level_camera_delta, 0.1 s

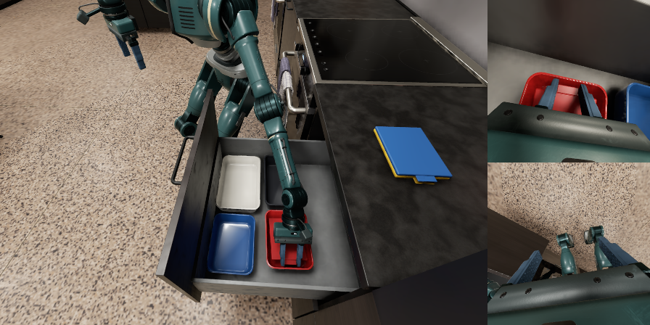R -370 344 724, 0 100 0, -66 0 75, 110. L 142 732 186, -3 75 -66, -100 -1 3, 39. Camera 787, -1 78 63, 100 1 0

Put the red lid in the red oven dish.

R500500500 L500506500500500500497
